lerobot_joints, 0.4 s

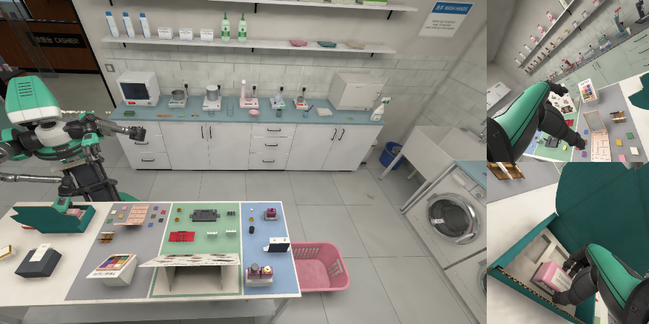R joints 109 16 -121 104 70 -91 113, 456 -86 917, -15 -26 -95, 87 -49 0, 36, tips 17 -1 124, 23 50 123, 3 50 120, -10 40 66, -22 39 60. L joints 76 53 -30 124 57 -91 40, 491 189 1271, 42 -7 -91, -89 16 -42, 96, tips 15 12 123, 23 -106 124, 6 -106 125, -10 -40 66, -21 -39 60. Torso joints 288. Base. Camera 1561 389 2032, -59 43 -69, 55 83 5
{"right_j1.pos": 108.8, "right_j2.pos": 15.8, "right_j3.pos": -121.5, "right_j4.pos": 103.6, "right_j5.pos": 69.9, "right_j6.pos": -90.7, "right_j7.pos": 113.0, "right_grip.pos": 38, "right_thumb_x.pos": 16.9, "right_thumb_y.pos": -1.3, "right_thumb_z.pos": 124.2, "right_index_x.pos": 22.6, "right_index_y.pos": 50.1, "right_index_z.pos": 122.5, "right_middle_x.pos": 2.6, "right_middle_y.pos": 49.7, "right_middle_z.pos": 120.4, "right_ring_x.pos": -9.9, "right_ring_y.pos": 39.8, "right_ring_z.pos": 66.3, "right_little_x.pos": -21.6, "right_little_y.pos": 39.4, "right_little_z.pos": 59.8, "left_j1.pos": 75.5, "left_j2.pos": 53.1, "left_j3.pos": -29.7, "left_j4.pos": 123.7, "left_j5.pos": 56.7, "left_j6.pos": -90.9, "left_j7.pos": 39.8, "left_grip.pos": 100, "left_thumb_x.pos": 15.2, "left_thumb_y.pos": 12.3, "left_thumb_z.pos": 123.0, "left_index_x.pos": 23.2, "left_index_y.pos": -105.6, "left_index_z.pos": 124.3, "left_middle_x.pos": 6.2, "left_middle_y.pos": -106.2, "left_middle_z.pos": 125.3, "left_ring_x.pos": -10.1, "left_ring_y.pos": -40.1, "left_ring_z.pos": 66.0, "left_little_x.pos": -21.4, "left_little_y.pos": -38.9, "left_little_z.pos": 60.2, "t1.pos": 288.5, "forward.pos": 0.0, "left.pos": 0.0, "turn_left.pos": 0.0}

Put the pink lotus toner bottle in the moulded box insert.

{"right_j1.pos": 108.3, "right_j2.pos": 15.5, "right_j3.pos": -121.5, "right_j4.pos": 103.3, "right_j5.pos": 69.7, "right_j6.pos": -90.8, "right_j7.pos": 113.1, "right_grip.pos": 22, "right_thumb_x.pos": 14.5, "right_thumb_y.pos": 26.2, "right_thumb_z.pos": 123.2, "right_index_x.pos": 19.9, "right_index_y.pos": 39.2, "right_index_z.pos": 117.2, "right_middle_x.pos": 5.3, "right_middle_y.pos": 39.7, "right_middle_z.pos": 114.1, "right_ring_x.pos": -10.2, "right_ring_y.pos": 40.1, "right_ring_z.pos": 65.8, "right_little_x.pos": -21.4, "right_little_y.pos": 39.4, "right_little_z.pos": 59.8, "left_j1.pos": 75.4, "left_j2.pos": 53.1, "left_j3.pos": -29.6, "left_j4.pos": 123.8, "left_j5.pos": 56.7, "left_j6.pos": -90.8, "left_j7.pos": 39.9, "left_grip.pos": 100, "left_thumb_x.pos": 15.1, "left_thumb_y.pos": 12.0, "left_thumb_z.pos": 123.1, "left_index_x.pos": 23.1, "left_index_y.pos": -105.7, "left_index_z.pos": 124.2, "left_middle_x.pos": 6.2, "left_middle_y.pos": -106.2, "left_middle_z.pos": 125.3, "left_ring_x.pos": -9.5, "left_ring_y.pos": -40.2, "left_ring_z.pos": 66.0, "left_little_x.pos": -21.2, "left_little_y.pos": -38.8, "left_little_z.pos": 60.0, "t1.pos": 289.2, "forward.pos": -0.1, "left.pos": 0.1, "turn_left.pos": 0.0}
